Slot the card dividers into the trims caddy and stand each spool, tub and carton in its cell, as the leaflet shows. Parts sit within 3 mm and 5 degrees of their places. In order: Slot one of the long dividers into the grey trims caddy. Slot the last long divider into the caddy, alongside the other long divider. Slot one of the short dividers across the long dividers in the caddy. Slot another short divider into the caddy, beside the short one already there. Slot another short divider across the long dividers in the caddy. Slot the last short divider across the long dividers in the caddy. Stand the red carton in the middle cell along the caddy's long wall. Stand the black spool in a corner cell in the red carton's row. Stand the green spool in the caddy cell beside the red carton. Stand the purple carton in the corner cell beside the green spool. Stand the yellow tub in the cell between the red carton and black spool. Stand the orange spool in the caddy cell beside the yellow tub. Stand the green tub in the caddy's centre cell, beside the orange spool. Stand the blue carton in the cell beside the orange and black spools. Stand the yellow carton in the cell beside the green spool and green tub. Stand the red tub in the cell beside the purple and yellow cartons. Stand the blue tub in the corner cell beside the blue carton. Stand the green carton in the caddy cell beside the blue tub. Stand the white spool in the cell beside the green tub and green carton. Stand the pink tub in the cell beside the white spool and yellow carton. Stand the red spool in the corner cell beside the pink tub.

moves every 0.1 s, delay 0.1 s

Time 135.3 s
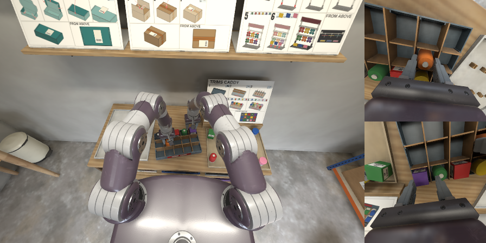C556 R513707377499600499402499483050e526598332 L473717357500600498402499482042e468595331

L500500499500500500506
L500500499500500500500
L500499499
hold
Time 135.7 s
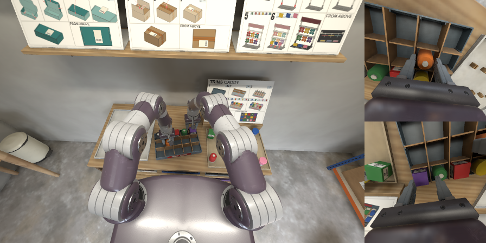C556 R513707377499600499402499483050e526598332 L473717357500600499402499482048e468596331

hold
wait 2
R506499497500500500510 L500494499
R514500495 L500488499
R526500492 L500479499
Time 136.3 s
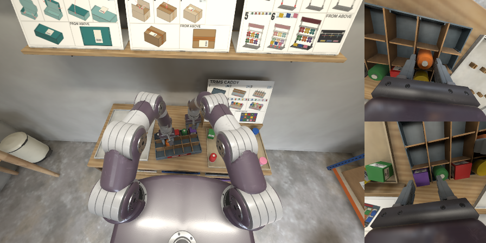C556 R516707376499600498402499483060e527597332 L473715357500600499402499482048e468593331

R537499490501500500500 L500474499
R548499487 L501477500
R554499485 L501484499
R556500485500500499500 L500492499
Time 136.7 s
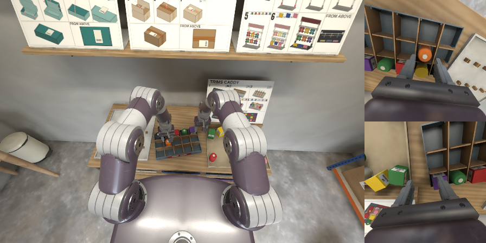C556 R534707372499600500402498483060e538592332 L473706357500600499402499482048e467586329

R556500485
R556499485
R556499485
R556499485 L500499498
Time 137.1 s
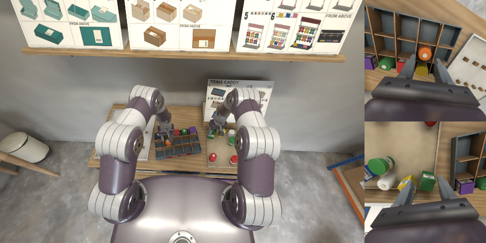C556 R557707366499600500402499482060e554589330 L473706358500600499402499482048e467585329

R555499485
R550499486
R543500488
R531500491
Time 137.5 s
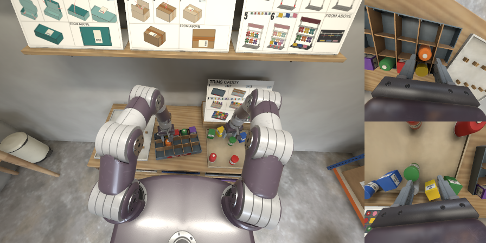C556 R578707360499600499402498482060e567589327 L473706357500600499402499482048e466585329

R519499495
R509498497
R502498499501500499500
R499499499
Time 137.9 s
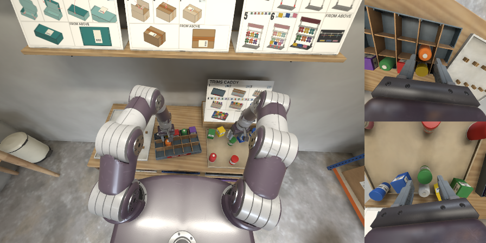C556 R583707359499600500402499482060e571589326 L473706357500600499402499482048e466585329

hold
hold
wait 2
R499498500
hold
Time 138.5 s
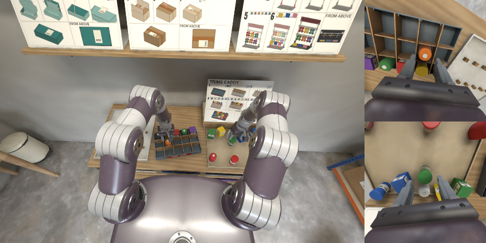C556 R583707359499600500402499482060e571589326 L473706357500600499402499482048e467585329

hold
R499499499
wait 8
L499499500
hold
hold
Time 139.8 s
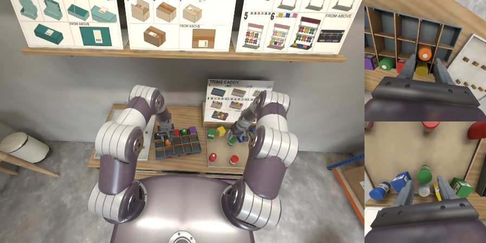C556 R583707359500600500402500482060e571589326 L473706358500600499402499482048e466585329

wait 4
R499505499
R499512499
R500518499 L499500499
R500521500
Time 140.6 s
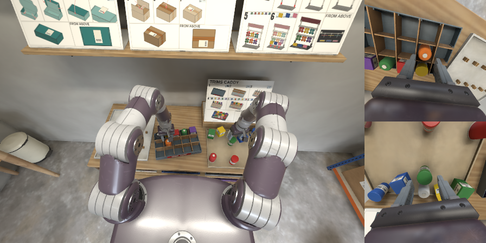C556 R583711359499600500402499482060e571593327 L473706358500600499402499482048e467585329

R500519500500500499500
R500514499
R500507499
hold
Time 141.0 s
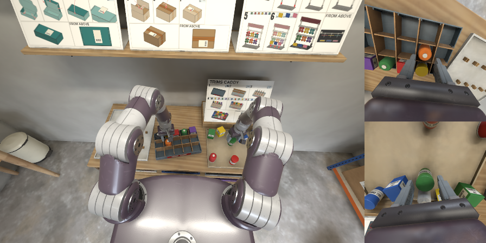C556 R583719359500600499402500482060e571599328 L473706358500600499402499482048e466585329

hold
R499499498500500500473
R499499499
hold
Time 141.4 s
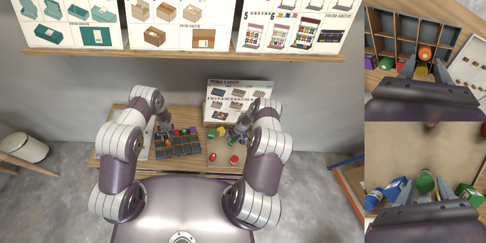C556 R583719359500600500402500482043e571599328 L473706358500600499402499482048e466585329

hold
hold
hold
R499494499 L494499499
R499486499 L488499499
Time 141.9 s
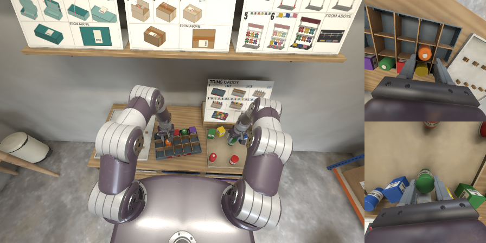C556 R583718359500600500402500482043e571599328 L472706358499600499402499482048e466585329

R499473499 L478499500
R499463499 L469499500
R499459499 L460499500
R498461499 L454499501
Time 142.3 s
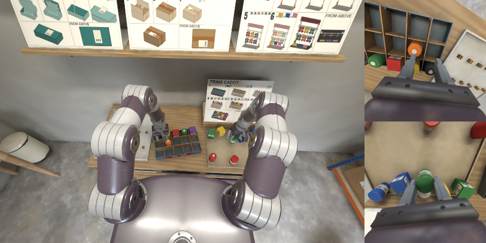C556 R583705359500600500402500482043e570587326 L460706358500600499402500482048e457585330

R492471499 L456499501
R485482499 L463499501
R473492499 L474499500
R462497500 L484499500
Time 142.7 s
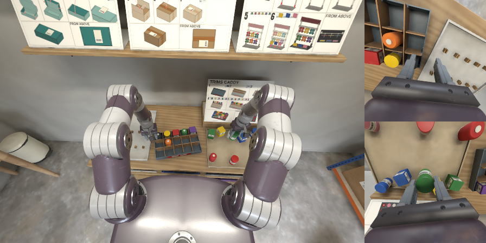C556 R577697359501600500402500482043e566579324 L445706359500600499402500482048e447585330

R453499499 L492500499
R446499498 L497500499500500500500
R444499498
R443499498
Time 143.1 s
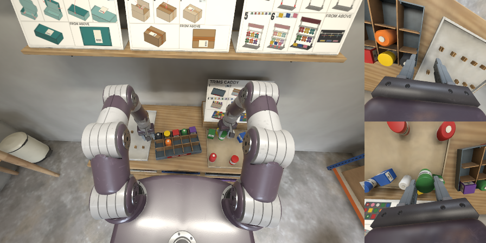C556 R559697359501600500402501483043e556578325 L443706359500600499402500482048e446585330

R443499499
R443499499
R444499499
R444499499
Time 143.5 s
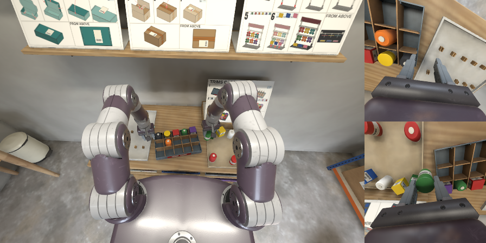C556 R533697359501600500402501483043e536578325 L443706359500600499402500482048e446585330

R444499498
R443499498
R443499499
R444499499
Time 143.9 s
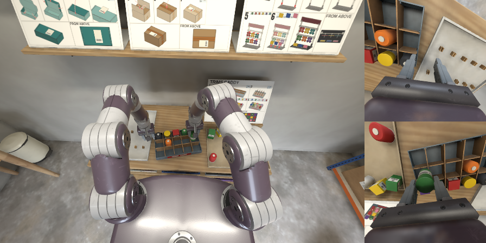C556 R510697359501600500402501483043e521580323 L443706359500600499402500482048e446585330

R450499499
R458499499
R469499499
R481499498500501501500
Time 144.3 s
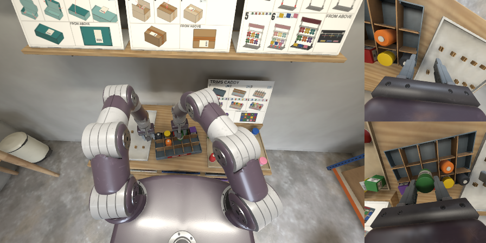C556 R492697359501600500402501482043e511584321 L443706359500600499402500482048e446585330

R492499499
R498499500500500501500
hold
R501498499
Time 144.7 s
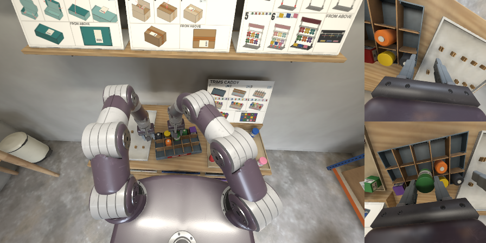C556 R489697359500600500401500483043e510584321 L443706359500600499402500482048e446585330

hold
hold
R502499499 L501498499
R503499499 L502498499
hold
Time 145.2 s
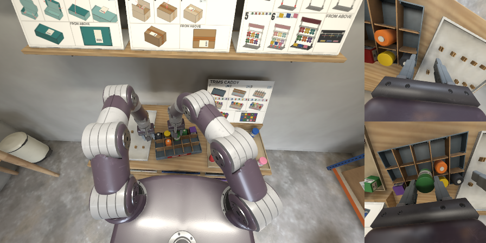C556 R490697359500600500401500483043e510584321 L443706359500600499402500482048e446585330

hold
hold
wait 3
R501502498
R500505498
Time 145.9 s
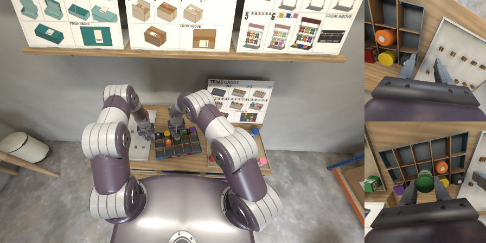C556 R490697359500600500401500483043e510584321 L444706359500600499402500482048e446585330

R500511498
R500516499
R501524498
R501528499
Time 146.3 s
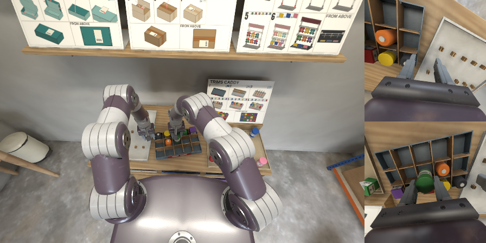C556 R490704359500600499401500483043e509590322 L444706359500600499402500482048e446585330

R501530499
R501527499e497524507 Le500501500
R501520499
R501513499
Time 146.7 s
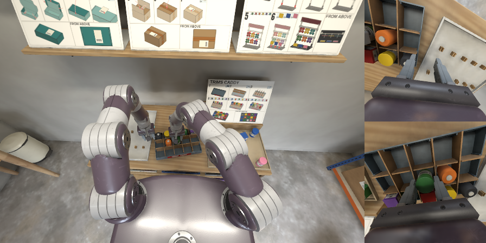C556 R490716359500600499401500483043e508600324 L444706359500600499402500482048e446585330

R501507499
R501504499
R501503499
R501501499500500500510
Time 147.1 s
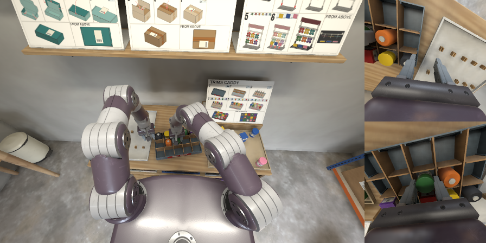C556 R490719359500600500401500483043e508603325 L444706359500600499402500482048e446585330

R501500499500500500507
hold
hold
hold
hold
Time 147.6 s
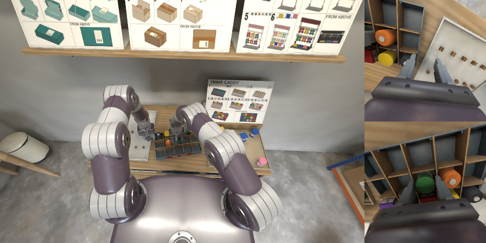C556 R490719359500600499401500483050e508603325 L444706359500600499402500482048e446585330

R501493499
R501485499
R501477499
R504472499500500500509
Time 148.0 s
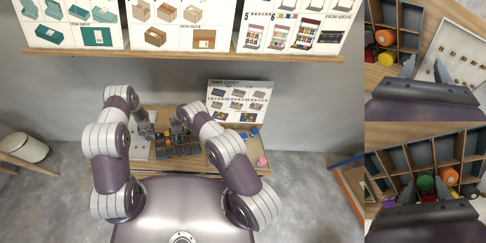C556 R490714359500600500401500483050e508598324 L444706359500600499402500482048e446585330

R513477500
R524487501500499500500
R538495502
R549498503500498500500
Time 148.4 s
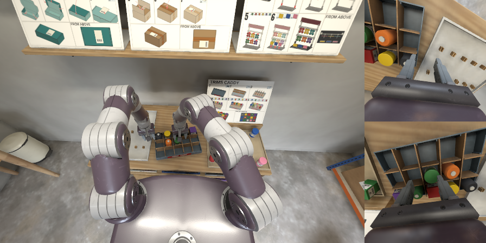C556 R496708360500600500402500482059e512592325 L444706359500600499402500482048e447585330

R556499503
R559500503500498499500
R559499503500498499500
R560499503500498499500
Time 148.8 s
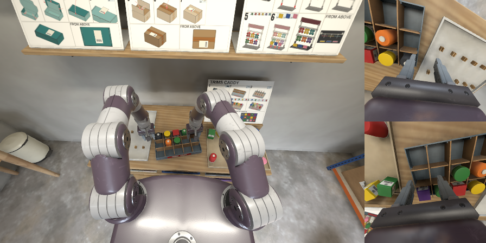C556 R522708361500600500402500479059e529588329 L444706359500600499402500482048e446585330

R559499503500498499500
R560500503500498499500
R559499503500498499500
R560499503500498499500
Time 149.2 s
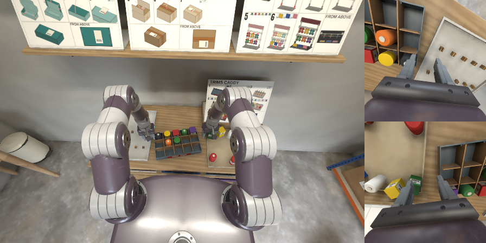C556 R543708363500600500403499477059e542587330 L444706359500600499402500482048e446585330

R560499503
R559500503500498499500
R559499504
R559499504501498499500
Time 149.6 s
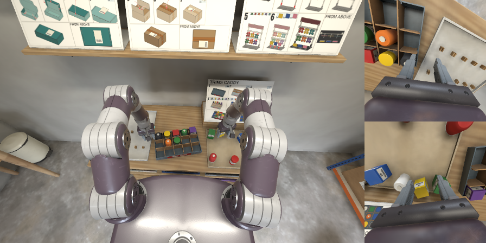C556 R571708364499600499403499474059e562590330 L443706359500600499402500482048e446585330

R559499503501498499500
R558499503500498499500
R553499503500498499500
R546499503
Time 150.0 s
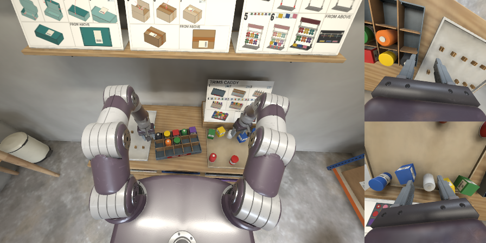C556 R594708366499600500404499471059e576594327 L443706359500600499402500482048e446585330

R534499502
R521499501500499499500
R509498500
hold
